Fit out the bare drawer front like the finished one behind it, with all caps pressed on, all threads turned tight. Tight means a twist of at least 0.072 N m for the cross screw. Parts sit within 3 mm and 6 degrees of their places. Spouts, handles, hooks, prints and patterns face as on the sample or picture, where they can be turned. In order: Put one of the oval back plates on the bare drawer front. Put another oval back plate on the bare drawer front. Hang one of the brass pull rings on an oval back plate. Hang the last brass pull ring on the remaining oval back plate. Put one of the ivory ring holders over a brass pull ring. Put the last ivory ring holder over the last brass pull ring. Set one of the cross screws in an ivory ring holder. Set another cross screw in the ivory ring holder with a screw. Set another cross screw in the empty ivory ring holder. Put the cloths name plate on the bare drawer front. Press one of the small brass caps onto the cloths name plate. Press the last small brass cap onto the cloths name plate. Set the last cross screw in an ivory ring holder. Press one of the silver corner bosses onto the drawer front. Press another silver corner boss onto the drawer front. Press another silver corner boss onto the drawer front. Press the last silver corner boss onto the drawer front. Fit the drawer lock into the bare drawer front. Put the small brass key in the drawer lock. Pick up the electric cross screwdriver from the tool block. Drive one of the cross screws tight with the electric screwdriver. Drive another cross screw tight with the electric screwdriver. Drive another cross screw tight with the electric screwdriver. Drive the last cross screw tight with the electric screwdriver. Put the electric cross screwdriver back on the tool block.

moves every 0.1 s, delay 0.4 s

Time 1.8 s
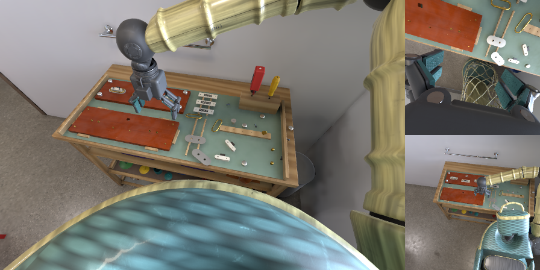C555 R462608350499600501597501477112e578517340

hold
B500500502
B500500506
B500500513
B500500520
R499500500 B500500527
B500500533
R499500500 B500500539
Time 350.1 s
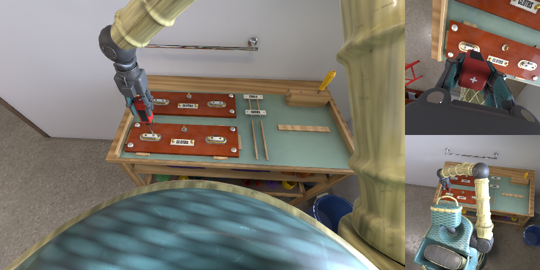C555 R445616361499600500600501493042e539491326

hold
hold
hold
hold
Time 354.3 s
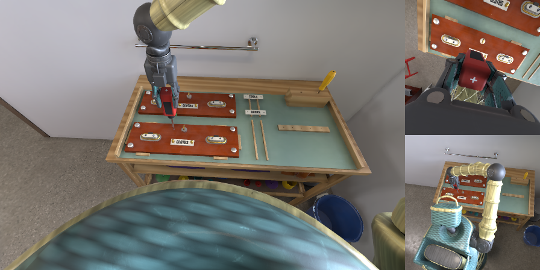C555 R474604359499600501600501496042e567482318

R536507497e527502490
R522513499
R510514500
R503511500500501500500
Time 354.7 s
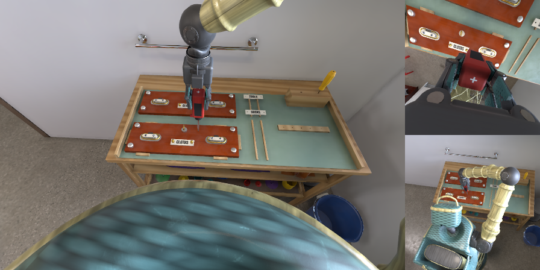C555 R499604357499600500600501494042e589480311

R500507500
R499503500
R499501500
hold
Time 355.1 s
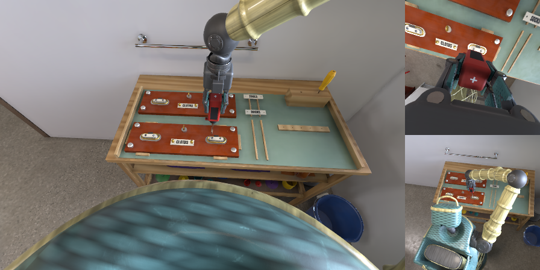C555 R511609357499600500600501494042e597482308

hold
hold
hold
hold
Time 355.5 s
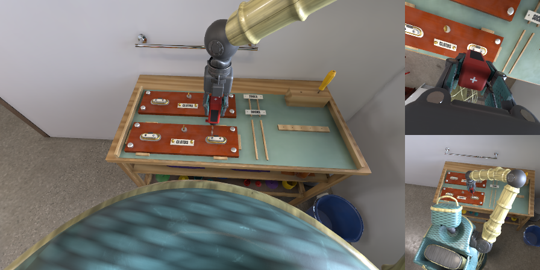C555 R510611357499600500600501493042e596482309

hold
R501502500
R503504500500499499500
R502505500
R500504500
R500503500
R500502500
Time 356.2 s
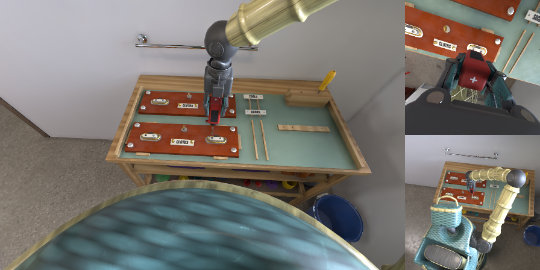C555 R511612357499600500600501493042e596482310

R500502500
R500503500
R499504500
R499505500e500504504
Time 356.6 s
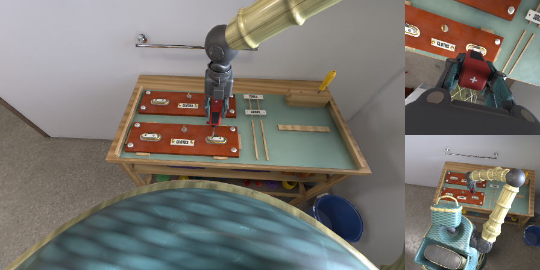C555 R511614357500600500600500494042e595483311

R500506500
hold
R501507501
hold
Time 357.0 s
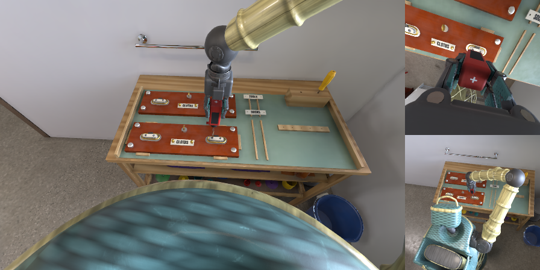C555 R511614357500600500600500494042e594483311

hold
hold
hold
hold
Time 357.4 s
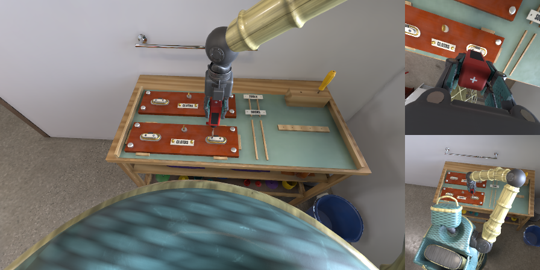C555 R511615357499600500600501494042e595484312

hold
hold
R500505499
R500506499
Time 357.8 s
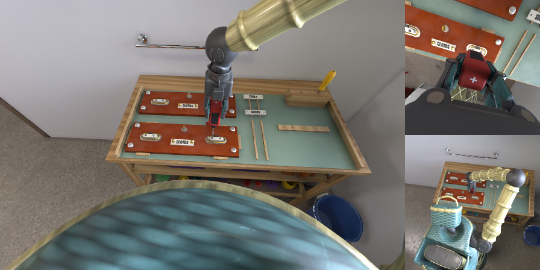C555 R511615357499600500600501494042e595484312

hold
R501506500
hold
hold
